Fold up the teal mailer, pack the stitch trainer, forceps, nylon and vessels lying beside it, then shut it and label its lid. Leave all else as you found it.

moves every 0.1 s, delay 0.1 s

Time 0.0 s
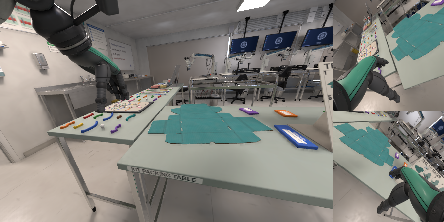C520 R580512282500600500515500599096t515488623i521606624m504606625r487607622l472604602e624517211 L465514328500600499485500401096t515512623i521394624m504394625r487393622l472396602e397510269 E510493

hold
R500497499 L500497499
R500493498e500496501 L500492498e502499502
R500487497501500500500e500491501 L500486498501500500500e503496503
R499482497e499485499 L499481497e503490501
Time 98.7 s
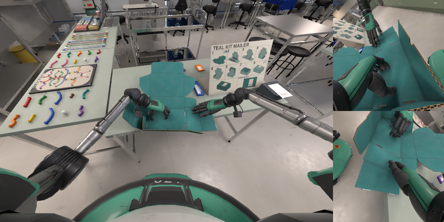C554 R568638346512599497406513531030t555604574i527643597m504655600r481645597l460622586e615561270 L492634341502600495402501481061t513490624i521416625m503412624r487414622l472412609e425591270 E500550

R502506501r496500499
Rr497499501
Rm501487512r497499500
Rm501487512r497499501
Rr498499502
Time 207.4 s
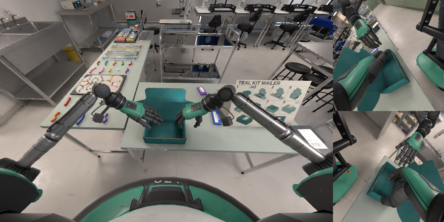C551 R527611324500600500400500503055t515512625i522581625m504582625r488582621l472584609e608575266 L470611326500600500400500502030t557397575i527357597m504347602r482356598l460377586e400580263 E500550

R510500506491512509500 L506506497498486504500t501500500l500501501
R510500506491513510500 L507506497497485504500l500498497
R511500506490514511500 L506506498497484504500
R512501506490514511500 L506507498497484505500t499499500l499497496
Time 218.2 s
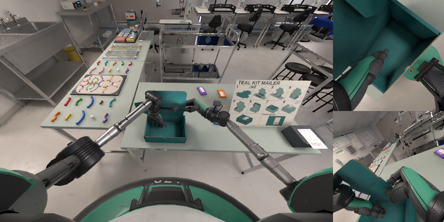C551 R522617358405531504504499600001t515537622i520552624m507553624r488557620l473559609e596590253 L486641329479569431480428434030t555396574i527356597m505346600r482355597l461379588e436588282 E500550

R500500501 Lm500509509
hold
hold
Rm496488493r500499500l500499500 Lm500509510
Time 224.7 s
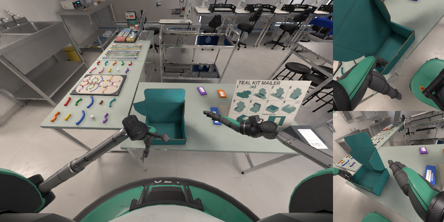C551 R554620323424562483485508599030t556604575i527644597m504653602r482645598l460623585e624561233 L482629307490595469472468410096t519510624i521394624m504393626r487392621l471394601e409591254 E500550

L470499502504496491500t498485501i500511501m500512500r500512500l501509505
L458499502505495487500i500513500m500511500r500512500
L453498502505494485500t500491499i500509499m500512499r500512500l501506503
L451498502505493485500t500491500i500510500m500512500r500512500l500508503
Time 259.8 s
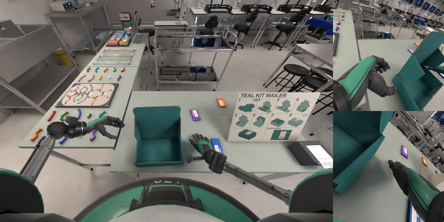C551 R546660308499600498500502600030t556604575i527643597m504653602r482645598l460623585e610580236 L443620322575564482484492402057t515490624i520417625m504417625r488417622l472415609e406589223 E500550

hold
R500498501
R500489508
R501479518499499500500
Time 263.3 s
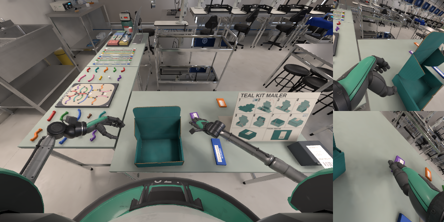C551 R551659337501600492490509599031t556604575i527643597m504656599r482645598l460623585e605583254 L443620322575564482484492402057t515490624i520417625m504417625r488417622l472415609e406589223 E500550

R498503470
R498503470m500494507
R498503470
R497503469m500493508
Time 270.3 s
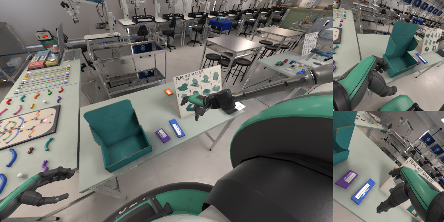C547 R525609359490599513437483576096t516488623i521606624m504606625r487607622l472604603e604511307 L413613266573564524538492408057t515490624i520417625m504417625r488417622l472415609e434586163 E468546

E383485
E416489
E451494
hold
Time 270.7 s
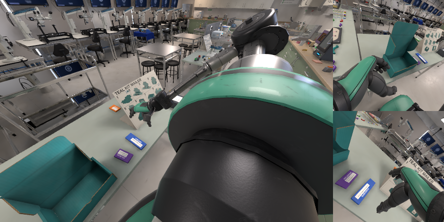C543 R465611355485599507409483539096t516488623i521606624m504606625r487607622l472604603e560512345 L409614221554564555576492435057t515490624i520417625m504417625r488417622l472415609e475587139 E441542

hold
hold
hold
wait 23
Re503504500
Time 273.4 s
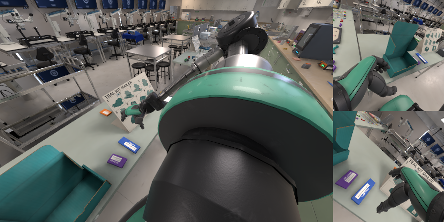C543 R459611353484599506408483534096t516488623i521606624m504606625r487607622l472604603e554512348 L409614216551564557579492439057t515490624i520417625m504417625r488417622l472415609e479588138 E438542

Re509511499
Re511513499
Re512515498
Re510512498
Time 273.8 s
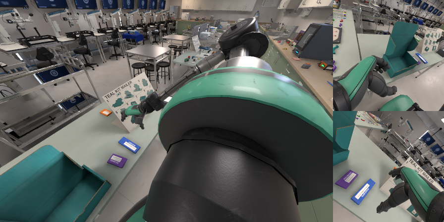C543 R459611353484599506408483534096t516488623i521606624m504606625r487607622l472604603e557516348 L409614216551564557579492439057t515490624i520417625m504417625r488417622l472415609e479588138 E438542

R500500500e509513498
Re509510498
Re508511498
Re507511498
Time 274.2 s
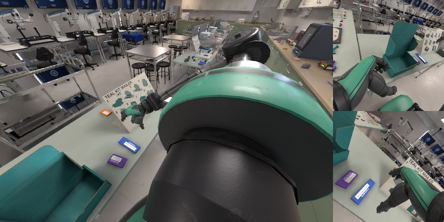C543 R459611353484599506407483534096t516488623i521606624m504606625r487607622l472604603e561521347 L409614216551564557579492439057t515490624i520417625m504417625r488417622l472415609e479588138 E438542

Re506510498
Re506508498
Re506508498
R500500501500501501500e506508498
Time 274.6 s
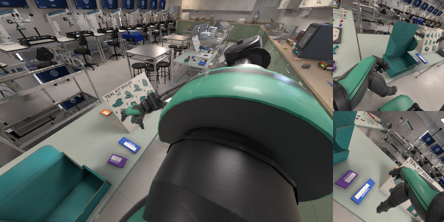C543 R459611353485599506407483534096t516488623i521606624m504606625r487607622l472604603e563525346 L409614216551564557579492439057t515490624i520417625m504417625r488417622l472415609e479588138 E438542

Re507511497
hold
R501500499e505509498
Re506509497
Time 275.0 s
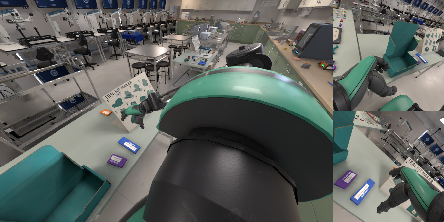C543 R459611353484598506408483534096t516488623i521606624m504606625r487607622l472604603e565528345 L410614216551564557579492439057t515490624i520417625m504417625r488417622l472415609e479588138 E438542

Re505509498
Re505510498
Re505511497 Le500501500
Re505512496 Le500500500
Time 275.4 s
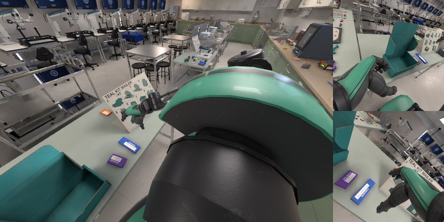C543 R459611353484599506408483534096t516488623i521606624m504606625r487607622l472604603e567532344 L409614216551564557579492439057t515490624i520417625m504417625r488417622l472415609e479588138 E438542

R499499500e504511496
Re504512496
Re505513495
Re505515494
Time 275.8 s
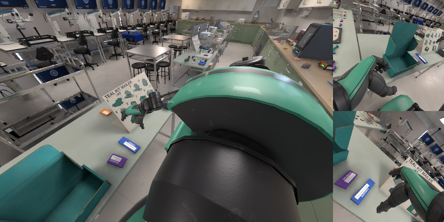C543 R459610353484599506408483534096t516488623i521606624m504606625r487607622l472604603e569537342 L410614216551564557579492439057t515490624i520417625m504417625r488417622l472415609e479587138 E438542

Re506516493
Re505520492
R500500500e506518492
hold
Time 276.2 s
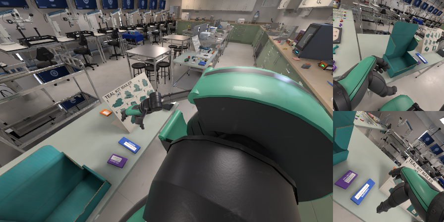C543 R459611353484599507408483534096t516488623i521606624m504606625r487607622l472604603e571544340 L409614216551564557579492439057t515490624i520417625m504417625r488417622l472415609e479588138 E438542

hold
hold
hold
B500499500
B499497500
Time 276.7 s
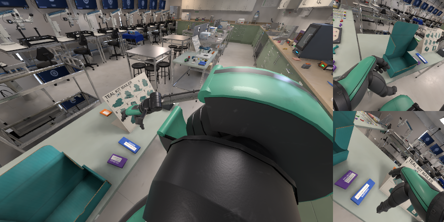C543 R459611353484599506408483534096t516488623i521606624m504606625r487607622l472604603e572547339 L409615216551564557579492439057t515490624i520417625m504417625r488417622l472415609e479588138 E438542

B499494500
B499490500
B498487500
B497484500
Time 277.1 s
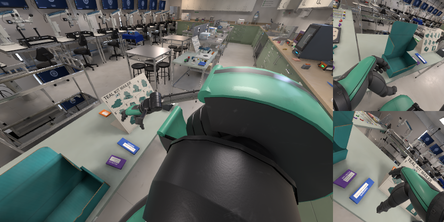C542 R459611353484599507408483534096t516488623i521606624m504606625r487607622l472604603e572547338 L410615217551564558579492439057t515490624i520417625m504417625r488417622l472415609e479588138 E438542

B497481500
B497477500
B496475500
B496472500
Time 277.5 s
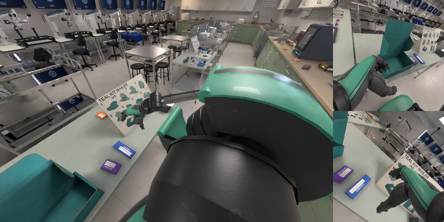C542 R459611353484599507408483534096t516488623i521606624m504606625r487607622l472604603e571547338 L409615217551564558579492439057t515490624i520417625m504417625r488417622l472415609e479588137 E438542

B495469500
B495466500
B495464500
B494461500
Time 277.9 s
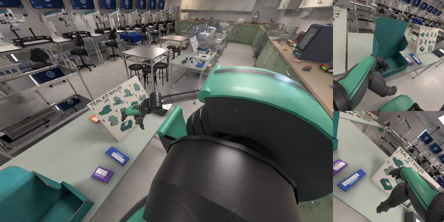C543 R459611353484599507408483534096t516488623i521606624m504606625r487607622l472604603e571547337 L409615217551564557579492439057t515490624i520417625m504417625r488417622l472415609e478588136 E438542

B493459500
B493457500
B494454500
B493452500
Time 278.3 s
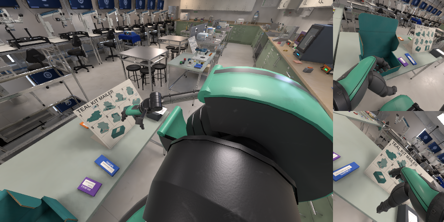C543 R459611353484599507408483534096t516488623i521606624m504606625r487607622l472604603e571547337 L409615217551564557579492439057t515490624i520417625m504417625r488417622l472415609e478588136 E438542

B493451500
B492450500
B492448500
B492446500
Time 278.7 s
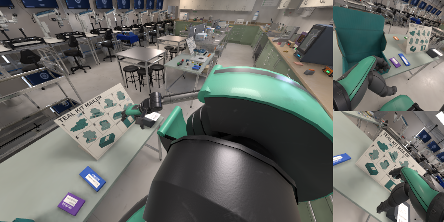C543 R459611353484599506408483534096t516488623i521606624m504606625r487607622l472604603e571547336 L410615216551564557579492439057t515490624i520417625m504417625r488417622l472415609e478588136 E438542

B492445500
B492444500
B492443500
B492443500
